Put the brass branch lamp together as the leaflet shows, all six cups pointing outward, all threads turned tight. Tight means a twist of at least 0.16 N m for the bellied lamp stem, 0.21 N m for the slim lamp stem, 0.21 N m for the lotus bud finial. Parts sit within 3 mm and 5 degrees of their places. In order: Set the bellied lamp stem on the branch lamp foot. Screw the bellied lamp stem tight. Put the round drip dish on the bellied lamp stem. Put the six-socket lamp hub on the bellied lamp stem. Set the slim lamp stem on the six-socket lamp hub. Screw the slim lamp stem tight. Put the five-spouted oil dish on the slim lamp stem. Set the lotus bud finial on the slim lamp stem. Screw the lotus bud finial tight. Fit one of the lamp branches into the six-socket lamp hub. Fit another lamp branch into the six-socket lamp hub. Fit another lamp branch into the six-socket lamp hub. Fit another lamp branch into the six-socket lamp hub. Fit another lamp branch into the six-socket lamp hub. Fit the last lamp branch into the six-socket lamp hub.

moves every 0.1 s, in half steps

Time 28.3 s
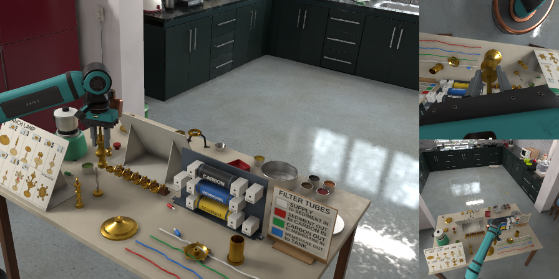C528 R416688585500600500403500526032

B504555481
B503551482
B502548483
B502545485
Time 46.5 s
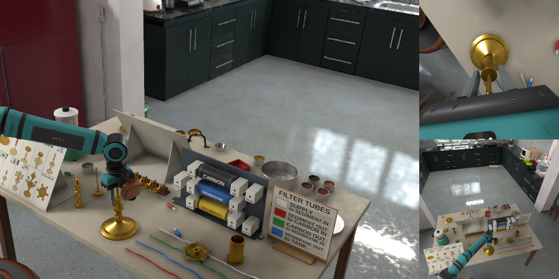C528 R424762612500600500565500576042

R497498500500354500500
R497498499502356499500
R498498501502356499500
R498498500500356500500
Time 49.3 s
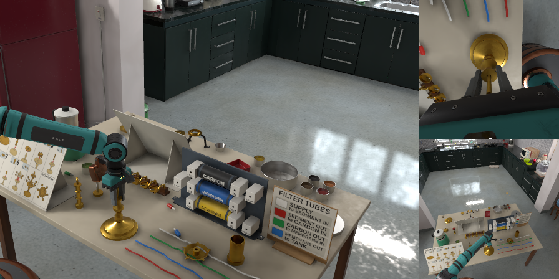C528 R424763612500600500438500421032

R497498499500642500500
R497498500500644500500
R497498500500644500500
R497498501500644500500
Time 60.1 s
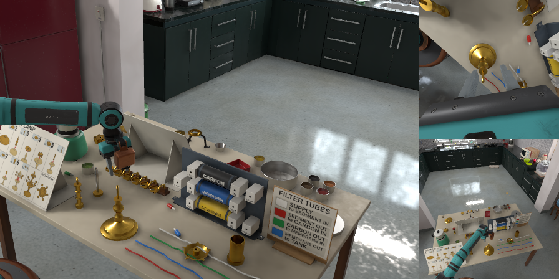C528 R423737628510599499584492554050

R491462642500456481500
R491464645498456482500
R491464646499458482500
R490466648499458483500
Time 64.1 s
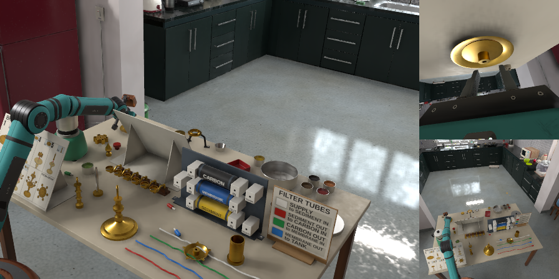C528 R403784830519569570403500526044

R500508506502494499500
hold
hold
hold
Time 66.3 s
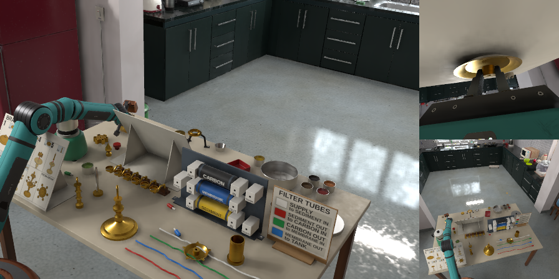C528 R405791829517569571403500524026

R501478496502502500500
R500458494500504500500
R500426484500510498500
R498400469498518499500
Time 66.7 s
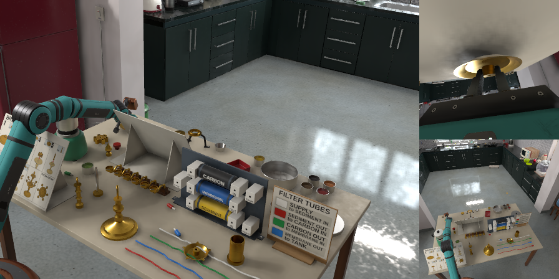C528 R405786828520569570404500527026

R499380449495522497500
R500368431495526497500
R504370417496526499500
R506374406497526499500
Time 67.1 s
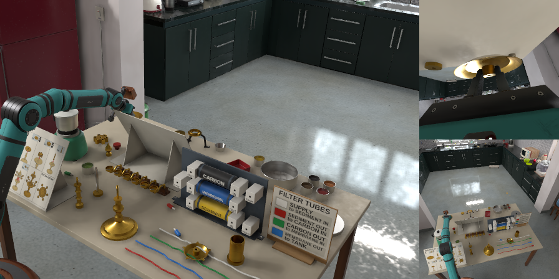C528 R405766818529570565408502540026

R508378399498524501500
R509380395500524500500
R509384393498522501500
R512386391498522501500
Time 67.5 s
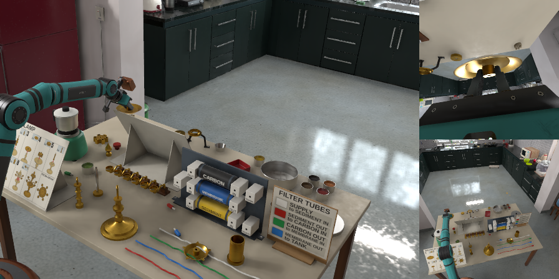C528 R407748802537571560414502551026

R514388388498522501500
R516392385500522500500
R519394383500520500500
R518398380500520500500
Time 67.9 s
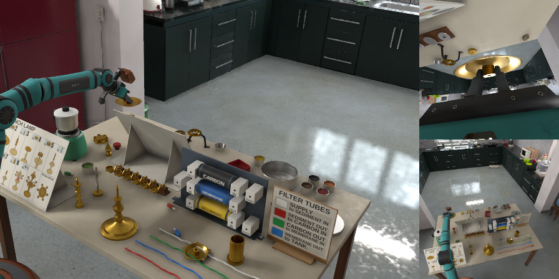C528 R409731784543571555420502560026

R521404375500518500500
R520412370500518500500
R520424364500518500500
R517436358500518500500
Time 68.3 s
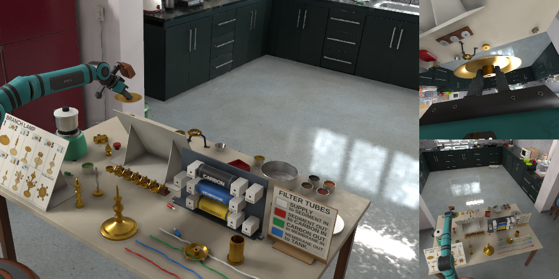C528 R413718764549571551427501568026

R515448353503518500500
R513460349503518500500
R512472346501518499500
R510484344501518499500
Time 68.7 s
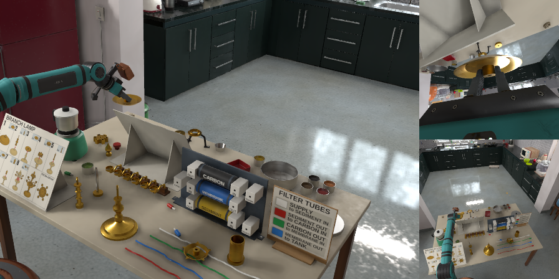C528 R415712741553570547434500575026

R509494344501518499500
R509500342501518498500
R510508343498518499500
R510512343498518499500
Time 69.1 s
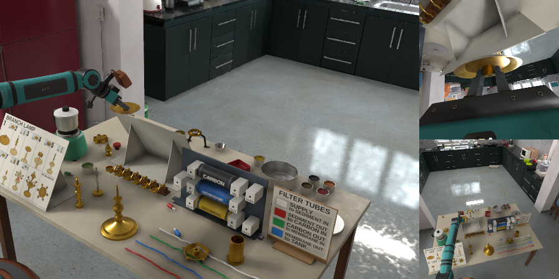C528 R417713716558570542441500581026

R511518344498518499500
R512522344500518500500
R512524345500520500500
R512526347500520500500
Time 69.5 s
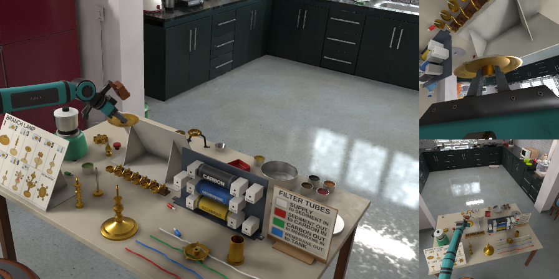C528 R419716692562569536450500587026

R512526347500520500500
R511528346499518497500
R511528345499518497500
R511528347498518499500
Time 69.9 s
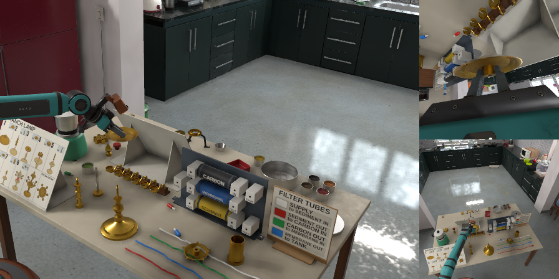C528 R421721668566569530459500591026

R512528347500518500500
R511528345500518500500
R512530345500520500500
R510530345499520497500
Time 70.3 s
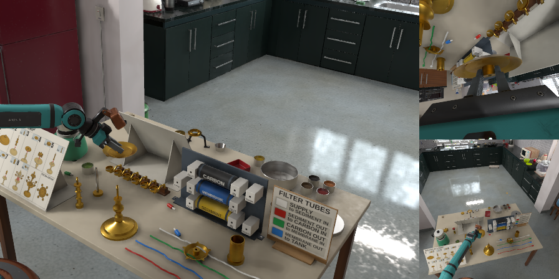C528 R423726644569569524468500595026

R512532347499520497500
R511534350499522497500
R510538359500522500500
R508542376500522500500
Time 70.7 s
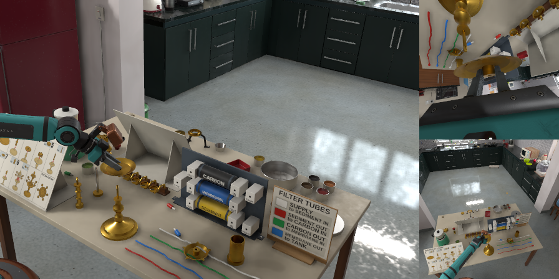C528 R425731621571568516479500598026

R504546411500518500500
R502546447500514500500
R500534476
R500518490
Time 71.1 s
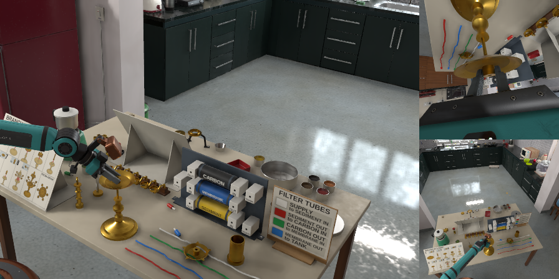C528 R426738613572568511486500599026

hold
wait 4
R498498500
R496498501
hold
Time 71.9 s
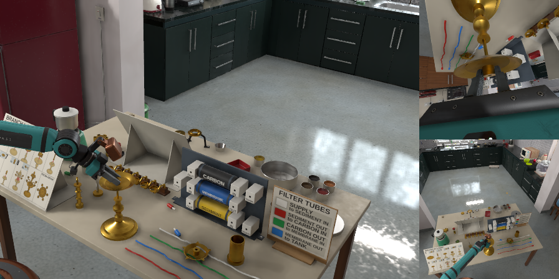C528 R426739612572568510486500599026

hold
hold
hold
R498504500
R498510500
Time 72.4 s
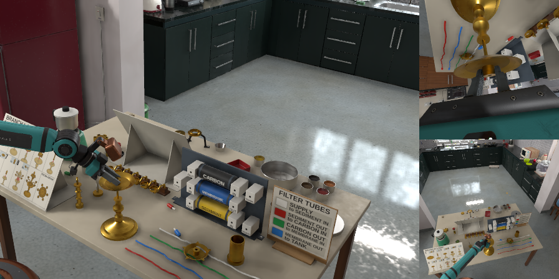C528 R425739613572568510486500599026

R498518500
R498522500
R496532499
R496544499
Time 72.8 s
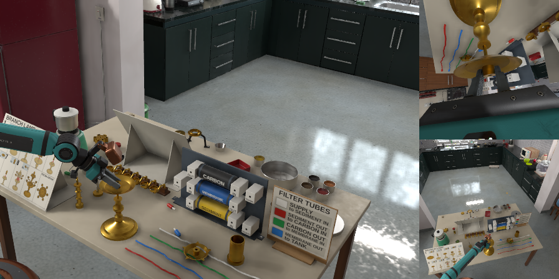C528 R425744613572568510486500599026

R496554497
R498558498
R498552498
R498538500
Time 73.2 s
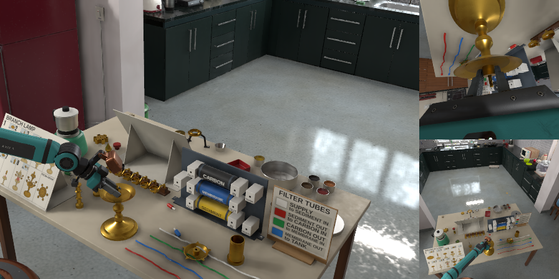C528 R425753613572568510486500599026

R498522500
hold
hold
hold
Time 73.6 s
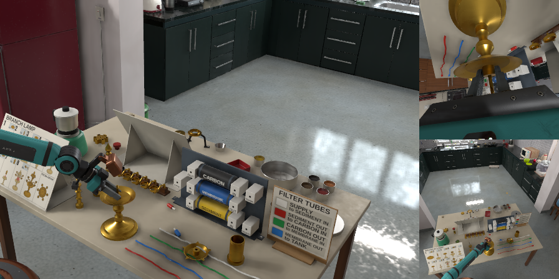C528 R425755613572568510486500599026

R498500500500500500519
hold
hold
hold
R496490497
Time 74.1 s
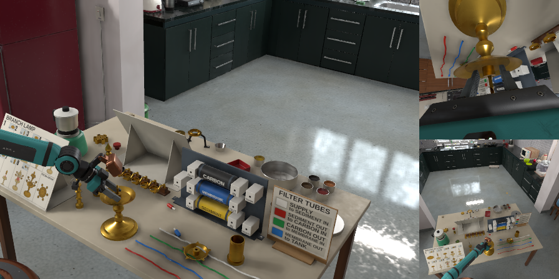C528 R425755613572568510486500599045

R492474497
R486450498500498500500
R478426499498496500500
R472418512496488499504
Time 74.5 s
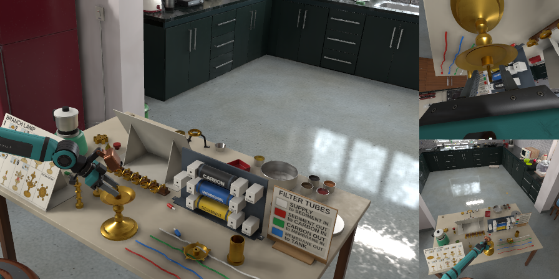C528 R423748612572568511485500599045

R469424534492476501500
R467438566490464500506
R462448599485454501500
R457456623485450501507
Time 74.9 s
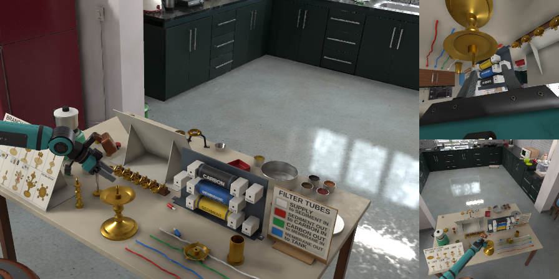C528 R418738623569570520467507594061

R454462639487450502500
R453464647487452501506
R453468650488452503500
R454470653487452502506
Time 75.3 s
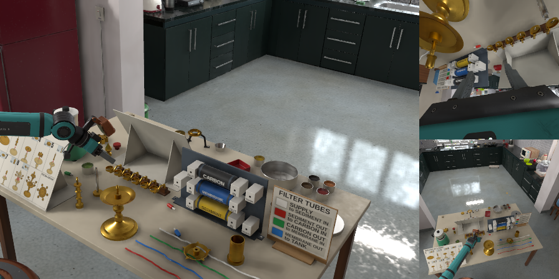C528 R411733646562572531444513581073

R454472653489454502500
R454472653489454502507
R453472651490454502500
R452472651489454503506
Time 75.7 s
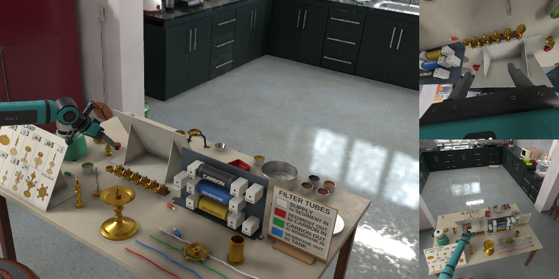C528 R404729670552576540425518564086

R452474652489454502500
R452476651488454502507
R452476651490454502500
R452478651489456502500
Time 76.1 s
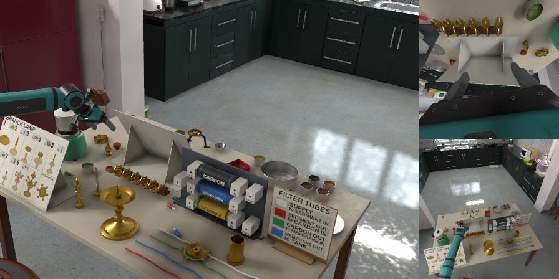C528 R397725693541579546412521543093

R451478652489456501500
R451482651490456502500
R452482650490456502500
R452486651489456503500
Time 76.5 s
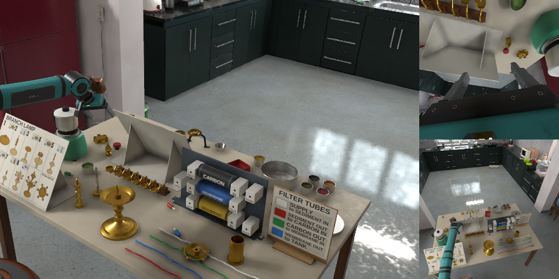C528 R390722717529582548405523519093

R453488651488456503500
R455494652488456502500
R457500651488456503500
R460512650490456504500
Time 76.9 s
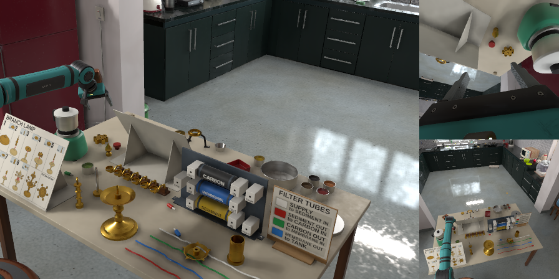C528 R383721741517586548403522495093

R463528647490456506500
R466544642490456505500
R467558639489456506500
R467570632489458506500
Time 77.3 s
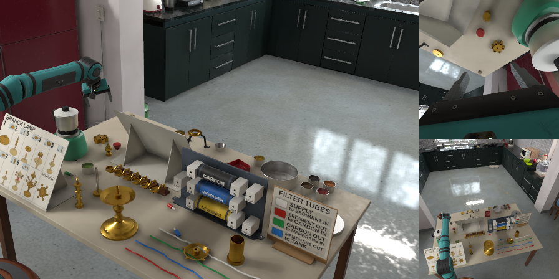C528 R378728763503590544406518470093

R465582625488458507500
R461592611488458509500
R457602601490456509500
R458612586491454509500
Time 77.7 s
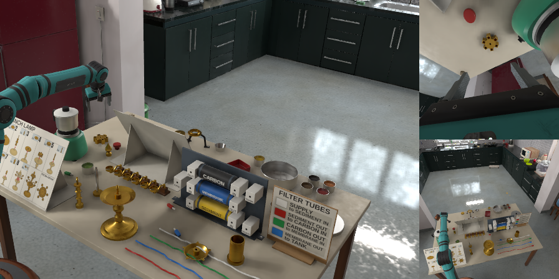C528 R372743782490592537415512448093

R463622573494454510500
R468632556495452511500
R479638541498450513500
R488636526497450513500
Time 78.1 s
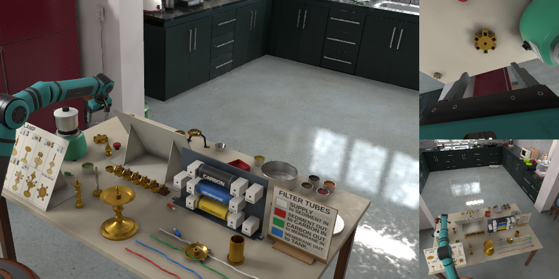C528 R367764791476592530432506427093

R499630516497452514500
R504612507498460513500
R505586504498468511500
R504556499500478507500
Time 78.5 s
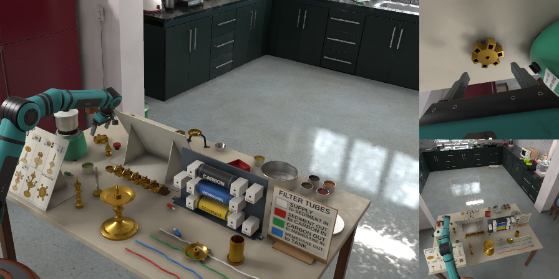C528 R367782793464591522449501414093

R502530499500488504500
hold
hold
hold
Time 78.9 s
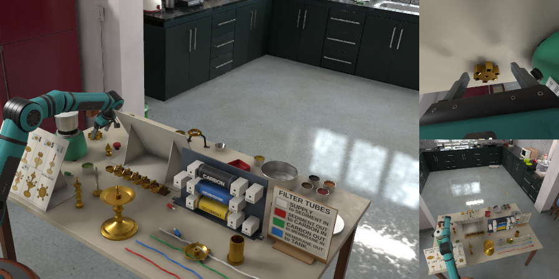C528 R368785793462590521452500412093

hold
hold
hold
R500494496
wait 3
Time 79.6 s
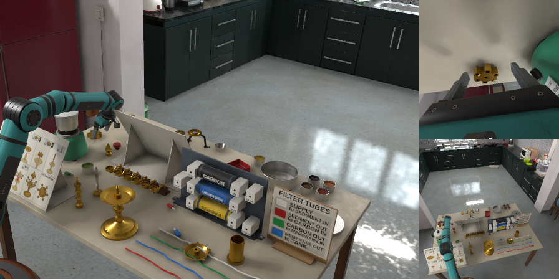C528 R368785793462590521452500412093

hold
R492494507502498504500
R482490517504494507500
R466486534508488514500
R455486547510484519500
